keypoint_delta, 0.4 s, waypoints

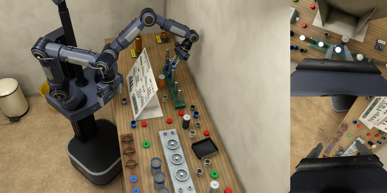R -186 982 917, 0 100 0, 65 0 76, 110. L 174 1196 1413, -49 84 -24, -43 1 90, 31. Base. Camera 1416, -1 73 68, 100 2 0

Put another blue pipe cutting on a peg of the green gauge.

R500500500500500500500500500 L501616500512500472486500528
